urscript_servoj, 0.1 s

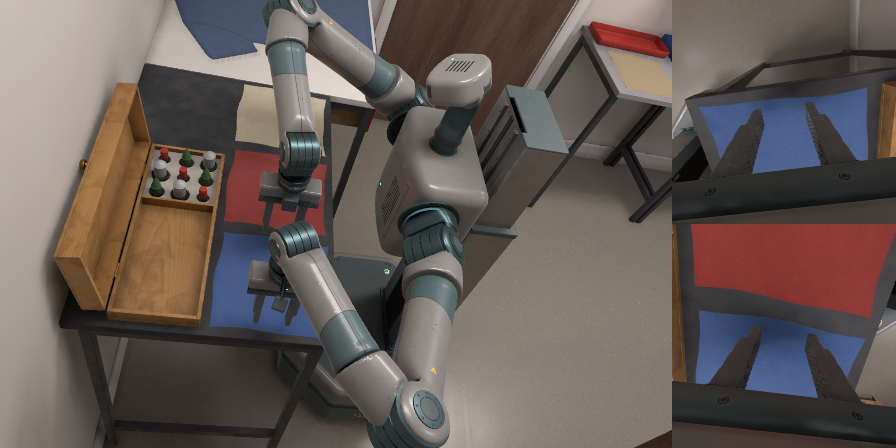R joints 123 -2 -100 109 -61 71 13, 390 128 51, 0 -1 -100, -100 0 0, 57. L joints 129 71 -110 134 -69 94 -28, 396 358 51, 0 0 -100, 100 0 0, 54. Torso joints 463. Base. Camera 510 915 1054, -19 -62 -76, -97 2 23
servoj([2.1550, -0.0325, -1.7458, 1.9073, -1.0588, 1.2327, 0.2262]) # right
rq_move(141) # right
servoj([2.2583, 1.2475, -1.9159, 2.3431, -1.2103, 1.6439, -0.4971]) # left
rq_move(147) # left
set_torso([0.463])
set_base([0.000, 0.000, 0.0000])

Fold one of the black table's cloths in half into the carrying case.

servoj([2.1404, -0.0383, -1.7631, 1.9183, -1.0808, 1.2137, 0.2382]) # right
servoj([2.2338, 1.2546, -1.9258, 2.3593, -1.2398, 1.6240, -0.4914]) # left
set_base([0.000, 0.000, 0.0001])
